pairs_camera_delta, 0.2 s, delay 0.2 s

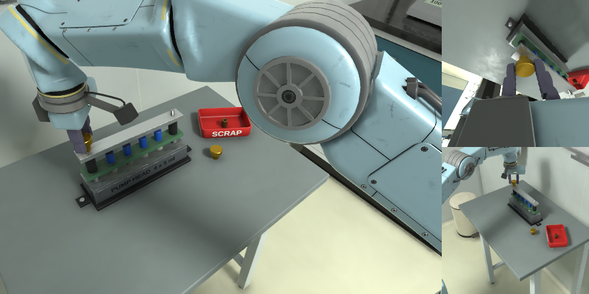R -235 -4 516, -9 72 69, -4 -70 72, 28. Camera 527, 8 -72 -69

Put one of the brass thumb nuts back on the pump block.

position x=-11 y=-4 z=+3 rotation rx=-4.3 ry=+35.3 rz=+34.0 grip=-27
